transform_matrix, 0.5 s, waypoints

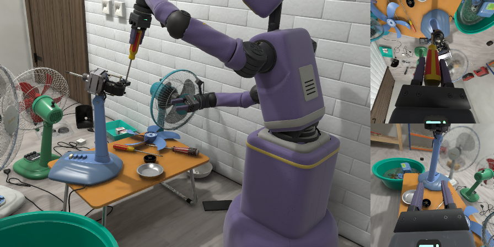R 494 112 520, 30 95 0, 91 -28 31, 36. L 506 305 806, 19 17 -97, -16 98 14, 29. Camera -560 1122 1053, 65 -66 -39, -70 -71 3
right matrix: -0.293 0.908 0.298 0.494 0.092 -0.283 0.955 0.112 0.952 0.307 -0.001 0.520; gripper: 0.036
left matrix: -0.969 -0.164 0.185 0.506 -0.134 0.977 0.167 0.305 -0.208 0.137 -0.968 0.806; gripper: 0.029

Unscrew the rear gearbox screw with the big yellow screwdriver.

right matrix: -0.294 0.908 0.298 0.494 0.091 -0.284 0.955 0.111 0.952 0.308 0.001 0.521
left matrix: -0.759 -0.623 0.187 0.504 -0.600 0.782 0.169 0.311 -0.252 0.016 -0.968 0.802; gripper: 0.000
